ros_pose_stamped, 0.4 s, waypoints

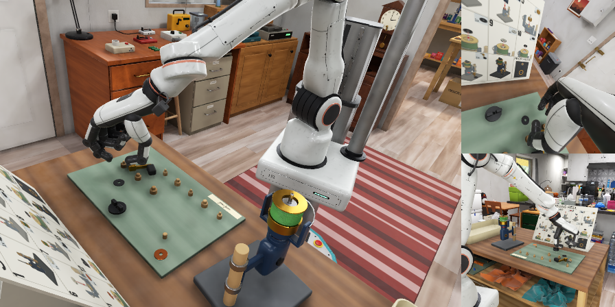R 541 -354 62, 0 1 -100, 36 -93 -1, 14, tips 24 41 155, 24 92 156, 9 62 105, -14 57 94, -30 55 84. Base. Camera 1015 96 520, -79 -30 -53, -43 89 15
pose: {position: {x: 0.5407, y: -0.3545, z: 0.0620}, orientation: {x: -0.983, y: -0.181, z: -0.002, w: 0.005}}
gripper: {position: 0.0142}
thumb: {thumb_x: 0.0244, thumb_y: 0.0414, thumb_z: 0.1550}
index: {index_x: 0.0243, index_y: 0.0922, index_z: 0.1564}
middle: {middle_x: 0.0087, middle_y: 0.0615, middle_z: 0.1053}
ring: {ring_x: -0.0142, ring_y: 0.0570, ring_z: 0.0935}
little: {little_x: -0.0302, little_y: 0.0551, little_z: 0.0843}
base: {forward: 0.0000, left: 0.0000, turn_left: 0.000}

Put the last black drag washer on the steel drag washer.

pose: {position: {x: 0.5493, y: -0.3508, z: 0.0064}, orientation: {x: -0.984, y: -0.176, z: -0.003, w: -0.001}}
gripper: {position: 0.0147}
thumb: {thumb_x: 0.0244, thumb_y: 0.0415, thumb_z: 0.1549}
index: {index_x: 0.0241, index_y: 0.0922, index_z: 0.1571}
middle: {middle_x: 0.0087, middle_y: 0.0618, middle_z: 0.1057}
ring: {ring_x: -0.0143, ring_y: 0.0569, ring_z: 0.0937}
little: {little_x: -0.0298, little_y: 0.0551, little_z: 0.0841}
base: {forward: -0.0001, left: 0.0000, turn_left: 0.000}
